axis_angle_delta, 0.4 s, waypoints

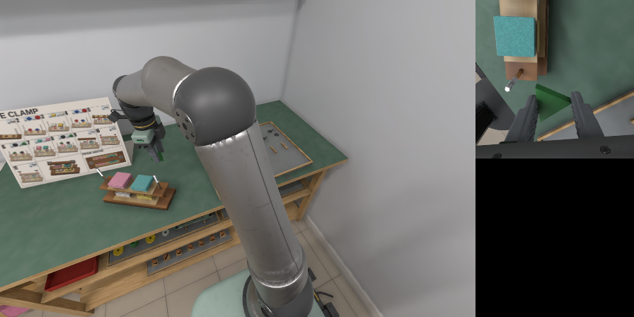R 530 189 952, 0 -1 -100, 92 -40 0, 36. Base. Camera 7 118 1393, 64 -28 -71, -39 -92 0

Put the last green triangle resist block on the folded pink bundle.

position: 2.5 13.4 -1.0; rotation: 0.08 -0.02 -1.00 6.3; gripper: 2.8
base: 0.0 0.0 0.0
